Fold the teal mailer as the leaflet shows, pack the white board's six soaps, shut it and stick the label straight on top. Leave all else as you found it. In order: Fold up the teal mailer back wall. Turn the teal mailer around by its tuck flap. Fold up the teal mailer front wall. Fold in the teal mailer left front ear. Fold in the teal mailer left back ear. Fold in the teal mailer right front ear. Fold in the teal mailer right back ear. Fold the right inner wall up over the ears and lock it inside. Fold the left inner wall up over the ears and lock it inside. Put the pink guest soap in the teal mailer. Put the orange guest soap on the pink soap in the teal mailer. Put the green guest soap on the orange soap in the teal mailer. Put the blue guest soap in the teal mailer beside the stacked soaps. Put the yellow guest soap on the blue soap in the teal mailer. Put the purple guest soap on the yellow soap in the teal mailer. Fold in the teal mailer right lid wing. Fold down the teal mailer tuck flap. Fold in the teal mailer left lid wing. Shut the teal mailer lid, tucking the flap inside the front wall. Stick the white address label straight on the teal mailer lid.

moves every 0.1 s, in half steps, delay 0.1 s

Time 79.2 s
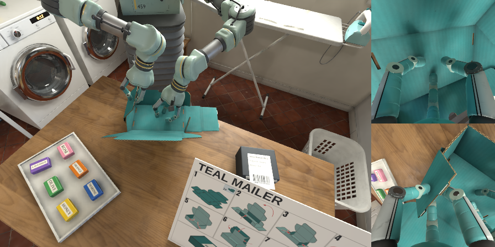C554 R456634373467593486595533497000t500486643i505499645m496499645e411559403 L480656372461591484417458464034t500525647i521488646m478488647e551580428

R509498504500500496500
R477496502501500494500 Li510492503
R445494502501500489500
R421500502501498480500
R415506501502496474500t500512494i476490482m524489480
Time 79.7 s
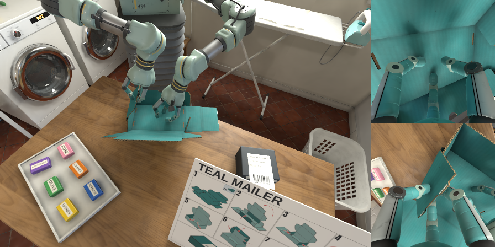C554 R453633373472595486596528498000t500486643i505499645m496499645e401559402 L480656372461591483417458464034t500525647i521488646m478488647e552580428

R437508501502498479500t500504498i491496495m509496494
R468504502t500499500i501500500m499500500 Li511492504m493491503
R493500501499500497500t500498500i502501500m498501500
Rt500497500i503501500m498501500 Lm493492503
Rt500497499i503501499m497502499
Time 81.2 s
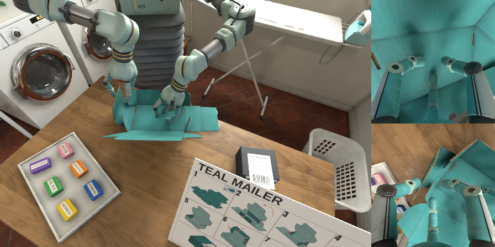C554 R444628375483597485598517499042t500466647i523513647m477513647e389557404 L480656372461591483417458464034t500525647i521487646m478487647e551580428

R505476504t500503500 Lm492491503
Rt500505500
Rt500506500
hold
Li513493504
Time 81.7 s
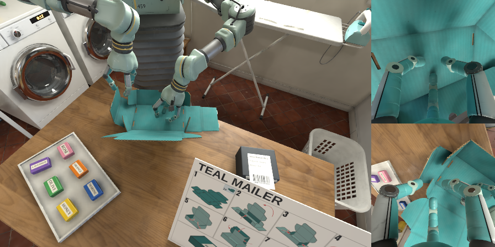C554 R445622375483597486598517499039t500470647i523513647m477513647e390553405 L480656372461591483417458464034t500525647i521487646m478487646e551580428

Rt500501500
Li514493504
R497500501
hold
hold
R500500500
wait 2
L501498503
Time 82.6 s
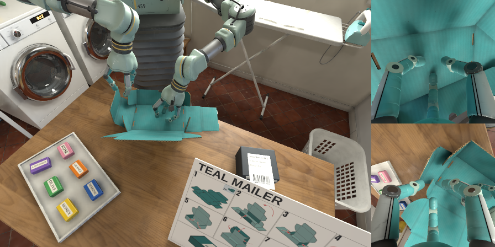C554 R445623375483597486598517499038t500473647i523513647m477513647e389553405 L480656372461591483417458464035t500525647i522488647m478488646e551580428

R500498500500498500500 L500482504502498501500t500504500i517490503m489489503
R502496501500488500500 L501470507512482503500t500512500i524485501m481484501
R503494504500478500500 L501462512524464510500t500518500i526483497m475484498
R505492504500470500500 L502456514533450514500i514491497m488495498
R506494505499468502500 L504456515541440516500t500508499i497501498m499503498
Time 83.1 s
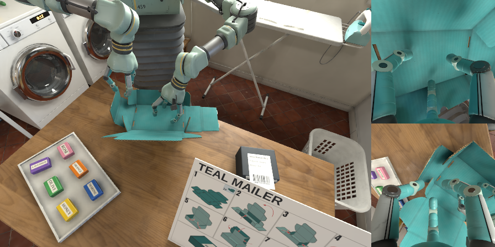C554 R446622375484597484598518510038t500473647i523513647m477513647e389552405 L481650373460591487427460445086t500542647i550471647m455471647e553577429

R510498503499466502500 L506456514548434517500i489506499m506507499
R513502502499464502500 L510454512554428517500i490506500
R516506499499462502500 L517454511556426518500m503503500
R518510500499460502500 L522456511558424517500
R521512502498460504500 L526458510560424518500
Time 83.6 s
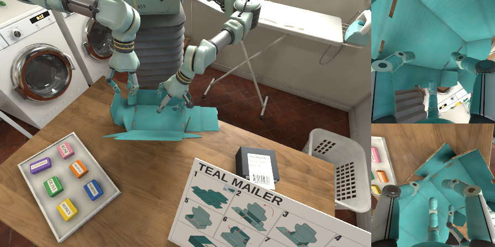C554 R448623375488597480591519536038t500473647i523513647m477513647e389552405 L483641375452588499473484405074t500544646i539477647m461478647e555575430

R521516502500460504500 L529460510563426517500
R524520501500460504500 L535464506563426517500i499500500
R528524498500460504500 L539468506565428516500
R528526498500460504500 L543472503566428515500
R528528498500460504500 L546474502568430515500
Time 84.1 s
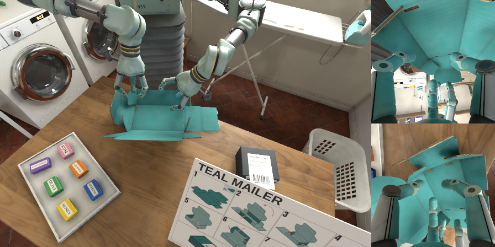C554 R454628374491597476575522562038t500473647i523513647m477513647e393554404 L491633377439579510528533410073t500544646i538477647m462478647e560576433

R527530500500460504500 L548476501570432516500
R528534498500460504500 L548480501572434517500
R528536498500460504500 L551484500572436517500
R528538498500460504500 L552488499573436515500
R526538497500460504500 L553492497574438516500
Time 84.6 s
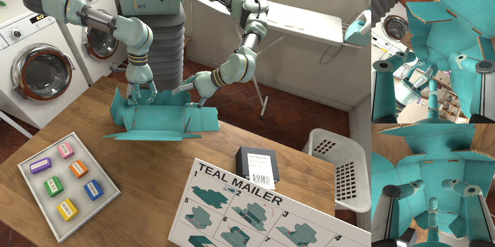C554 R461636373495597475552524582038t500473647i523513647m477513647e398559403 L502629376424564514556575464073t500544646i538477647m462478647e564579436

R523538498499462506500 L553494497576440517500
R520538496501462507500 L549500495577442520500
R517538497501462507500 L546504496579444521500
R514538498502464505500 L539510497581448522500
R512534499500466504500 L530514497580450523500
